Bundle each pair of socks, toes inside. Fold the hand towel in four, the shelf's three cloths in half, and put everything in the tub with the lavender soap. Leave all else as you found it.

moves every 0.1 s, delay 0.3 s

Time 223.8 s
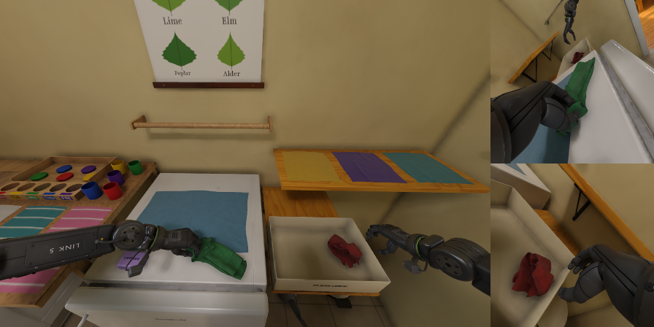C534 R611633325497598518482482597036t513515605i518563605m503564606r489564602l477566592e630566228 L458634318517598506407518470001t515462601i518448605m504449604r489451603l477451592e379562266 E500534

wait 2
Lt502472481
L500500498500501501500
L502490497502502501500
L505479497503503502500i495522490
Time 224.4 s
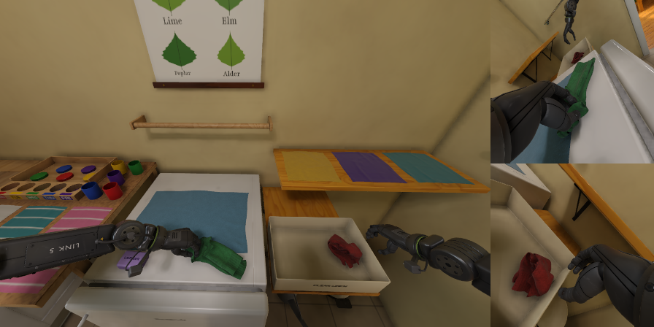C534 R611633325497598518482482597036t513515605i518563605m503564606r489564602l477566592e630566228 L458634318517598506407518470000t516462601i522448605m504450604r489453603l477453592e379562266 E500534

L509471496505503502500m500511495l500501500
L512467496505504502500t502471481i496523490r500501500
L514468495506505501500
L515468496505505501500m501511495r500501500
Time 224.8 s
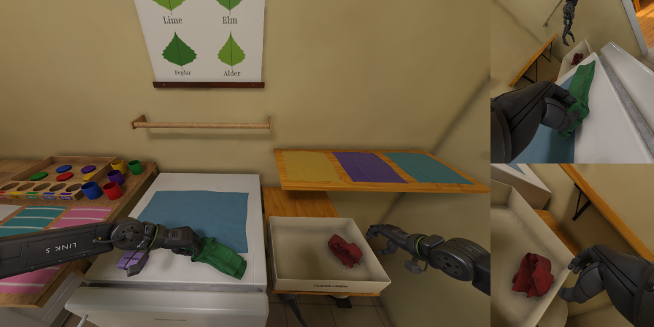C535 R611633325497598517482482597036t513515605i518563605m503564606r489564602l477566592e631566227 L460630317516598508406518472000t515462601i519448605m504450605r490454602l477453592e380560265 E500534

L517470495505505501500i500525489r500501500
L518470495506505501500l500501500
L520471495506505501500t504471480r500501500e504486508
L521471496506505501500m501512495e507486511
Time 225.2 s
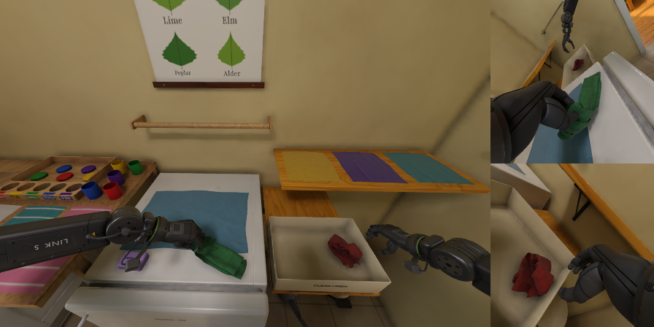C535 R611633325497598517482482597036t513515605i518563605m503564606r489564602l477566592e630566227 L464619316515598514404518478000t514461601i516448606m503451605r490455602l477454592e379557265 E500534

L522472496506505501500e508483513
L522473497506505501500r500501500e510486514
L522473497505505501500
L522474498505505500500
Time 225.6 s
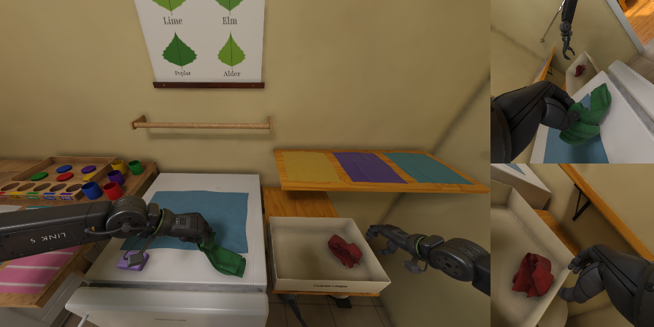C535 R611633325497598517482482597036t513515605i518563605m503564606r489564602l477566592e630566227 L471610315514597519403517485000t515462602i517448606m504451605r490456602l476455592e380552267 E500534

L523475498505504500500
L524475498505504500500l500501500
L524476498505504500500
L525476498505504500500
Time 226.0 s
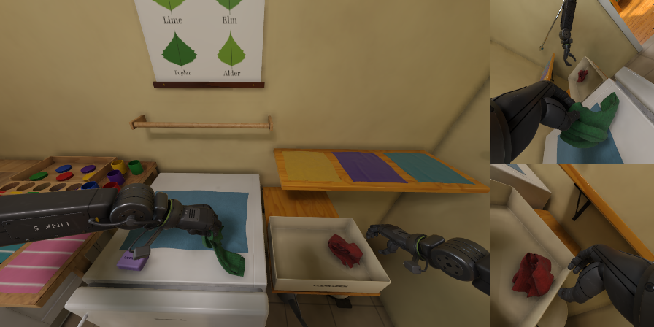C535 R611632325497598517482482597036t513515605i518563605m503564606r489564602l477566592e630566227 L478601315515596524402517492000t515462602i517448606m505451605r490457602l476455592e383547272 E500534

L526477499505504500500
L527477499505503500500i499525488e520481518
L529479498505504500500e519495521
L525481498505503500500e513519521
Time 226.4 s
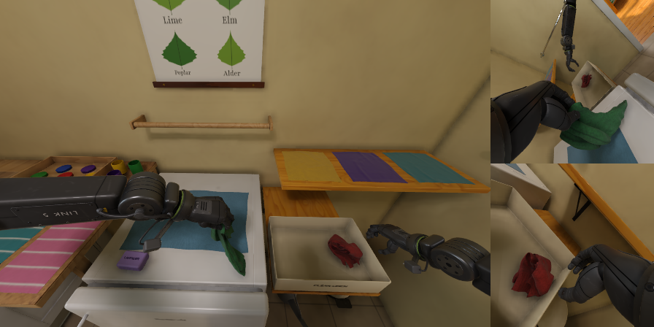C535 R611632325497598517482482597036t513515605i518563605m503564606r489564602l477566592e630566227 L487593315515594529401517497000t515462602i517448606m505451605r490457602l476456592e388543277 E500534

L515488498t503470479e506528515
Le501522507
hold
L499499499
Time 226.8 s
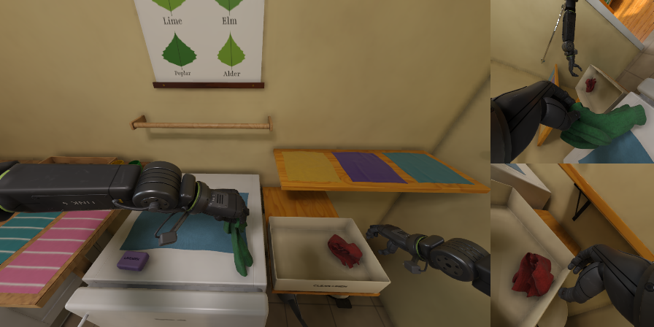C535 R611633325497598517482482597036t513515605i518563605m503564606r489564602l477566592e630566227 L496586315516593534401516502000t516462602i518448606m505451605r490457602l476456592e394541284 E500534

hold
hold
hold
hold
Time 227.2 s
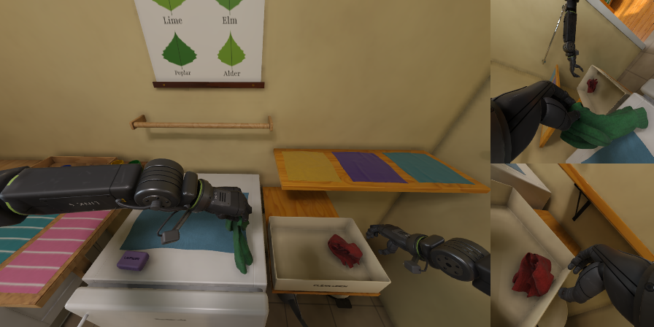C535 R611633325497598518482482597036t513515605i518563605m503564606r489564602l477566592e630566227 L497585315516592534401517502000t516462602i518448606m505451605r490457602l476456592e394546286 E500534

hold
hold
hold
hold
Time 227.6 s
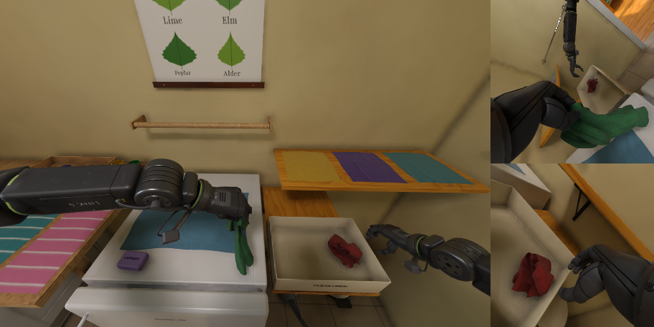C535 R611633325497598517482482597036t513515605i518563605m503564606r489564602l477566592e630566227 L497585315516592534401517502000t516462602i518448606m505451605r490457602l476456592e394546286 E500534

hold
hold
hold
hold
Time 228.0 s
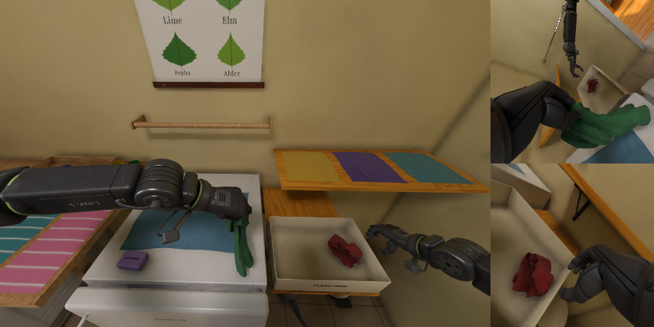C535 R611633325497598517482482597036t513515605i518563605m503564606r489564602l477566592e630566227 L497585315516592534401517502000t516462602i518448606m505451605r490457602l476456592e394546286 E500534

hold
hold
hold
hold
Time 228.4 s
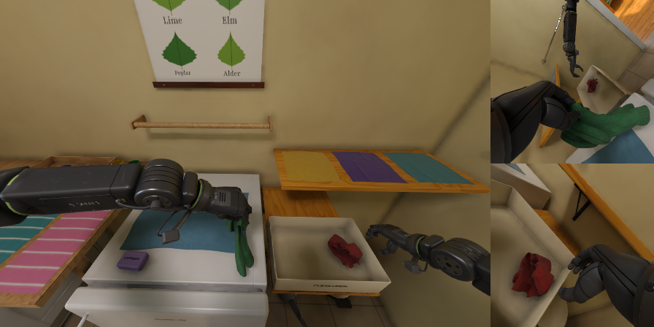C535 R611633325497598517482482597036t513515605i518563605m503564606r489564602l477566592e630566227 L497585315516592534401517502000t516462602i518448606m505451605r490457602l476456592e394546286 E500534

hold
hold
hold
hold
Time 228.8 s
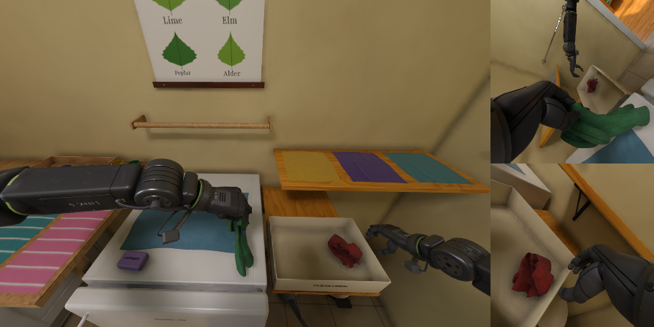C535 R611633325497598517482482597036t513515605i518563605m503564606r489564602l477566592e630566227 L497585315516592534401517502000t516462602i518448606m505451605r490457602l476456592e394546286 E500534

L511499500499501499500e509536514
L521498502499501497500e519562522
L529498504498501495500e529575526
L534498506497501494500e538569524
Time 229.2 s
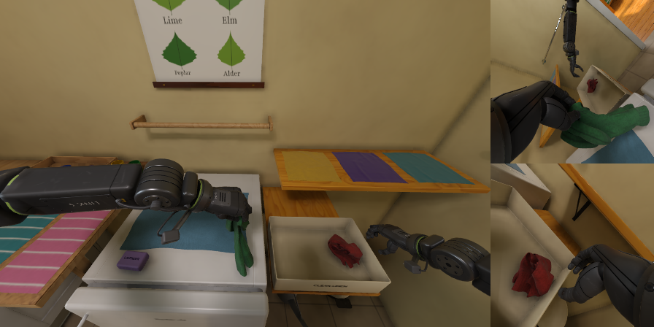C535 R611633325497598517482482597036t513515605i518563605m503564606r489564602l477566592e630566227 L497585315516592534401517502000t516462602i518448606m505451605r490457602l476456592e394546286 E500534

L541497507497501493500e546558523
L546497507497501492500e549545521
L548498508497501491500e545532517
L546499508496502491500
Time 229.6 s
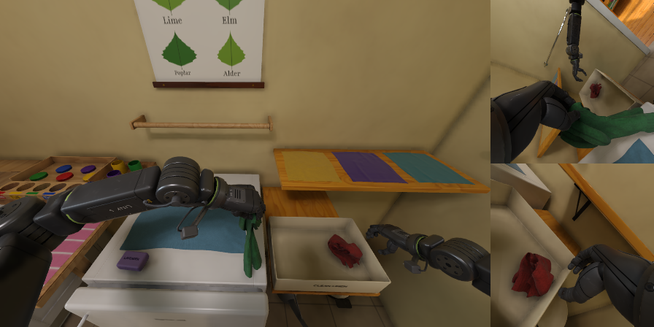C535 R611633325497598517482482597036t513515605i518563605m503564606r489564602l477566592e630566227 L507585316521593531402521504000t516462602i518448606m505451605r490457602l476456592e403566294 E500534

L544499508496502491500m499512494
L542501508497502492500
L542503509t503470480
L543509509500499497500
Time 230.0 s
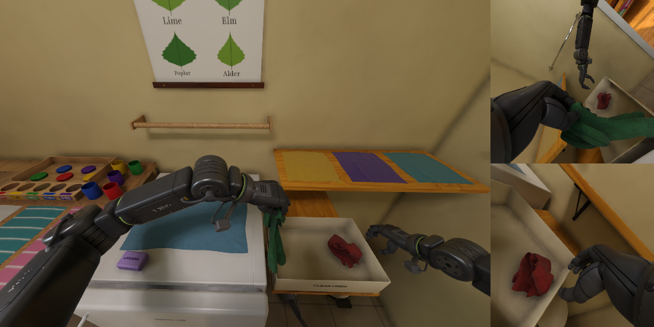C535 R611633325497598517482482597036t513515605i518563605m503564606r489564602l477566592e630566227 L523584319530592526405530504000t516462602i518448606m505451605r490457602l476456592e418579300 E500534

L543515510r500501500
L542522511501498499500i498526488
L538527511e534508502
L531529509501498500500t503470479
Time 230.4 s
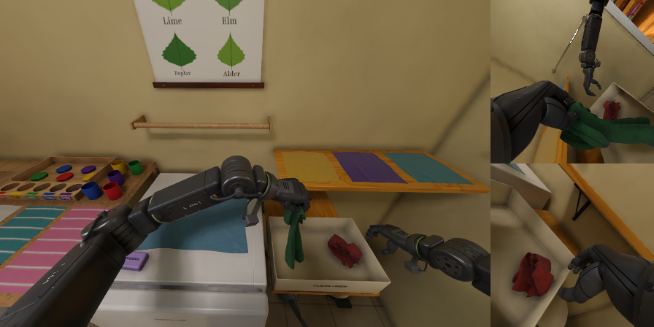C535 R611633325497598517482482597036t513515605i518563605m503564606r489564602l477566592e630566227 L538586323536590524407536504000t515461602i518448606m503452605r490457602l476456592e431582303 E500534

L522530506
L512529503
L505530501
L500529499
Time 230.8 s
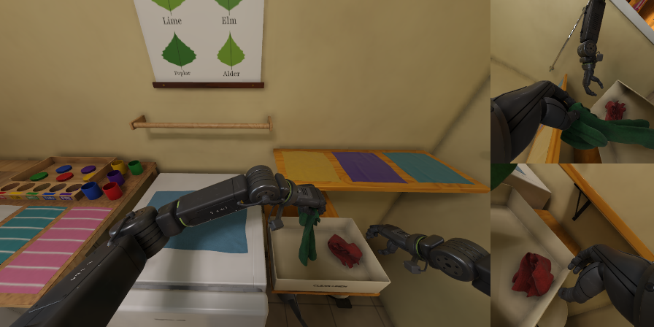C535 R611633325497598517482482597036t513515605i518563605m503564606r489564602l477566592e630566227 L550595326535590524407536502000t515461602i518448606m503452605r490457602l476456592e443585304 E500534

L498530499
L497528499e496512494
L497527499e496511494
L495524498500499500500e494510494
